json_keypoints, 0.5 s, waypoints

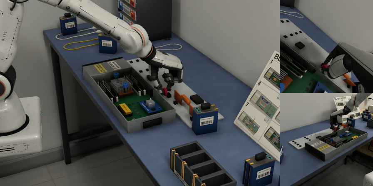R 667 34 930, 5 2 -100, 93 36 5, 4, tips 21 48 177, 23 84 178, 9 62 106, -14 57 94, -30 56 85. Base. Camera 286 -1494 1805, 16 86 -49, 98 -19 -2
{"arm": {"points": [661.0, 31.8, 1049.5, 655.9, 30.0, 929.0, 678.3, 38.5, 930.3], "thumb": [20.9, 47.7, 176.8], "index": [22.6, 84.2, 177.7], "middle": [8.9, 61.8, 105.7], "ring": [-13.8, 57.2, 94.0], "little": [-30.4, 55.6, 84.8]}, "base": [0.0, 0.0, 0.000]}

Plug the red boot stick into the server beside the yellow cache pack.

{"arm": {"points": [660.8, 31.5, 1049.1, 657.8, 30.5, 928.8, 676.4, 37.8, 929.9], "thumb": [20.9, 54.7, 176.9], "index": [22.6, 79.1, 178.3], "middle": [9.1, 61.7, 105.4], "ring": [-13.9, 57.2, 94.1], "little": [-30.3, 55.6, 85.1]}, "base": [0.6, -0.1, 0.000]}
